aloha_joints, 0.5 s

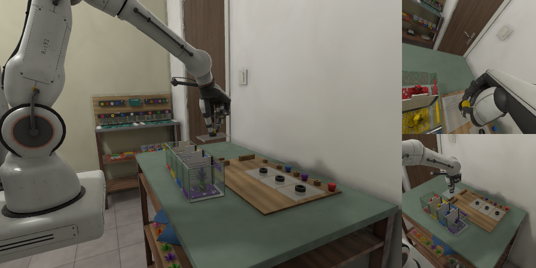R joints -13 10 111 31 33 -70, 620 219 195, 6 1 -100, 72 69 5, 11, tips 21 50 176, 35 84 178, 8 82 177, -15 61 79, -31 59 72. Torso joints 515. Base. Camera 229 -618 353, 37 91 -19, 92 -38 -4
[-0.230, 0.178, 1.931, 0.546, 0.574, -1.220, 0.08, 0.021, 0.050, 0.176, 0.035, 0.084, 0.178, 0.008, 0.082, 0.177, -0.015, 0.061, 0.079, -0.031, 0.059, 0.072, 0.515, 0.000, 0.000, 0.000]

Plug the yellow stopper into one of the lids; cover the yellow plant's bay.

[-0.365, -0.069, 2.230, 0.518, 0.425, -1.026, 0.00, 0.024, 0.081, 0.164, 0.031, 0.067, 0.172, 0.008, 0.067, 0.171, -0.014, 0.061, 0.079, -0.031, 0.059, 0.072, 0.515, 0.000, 0.000, 0.000]
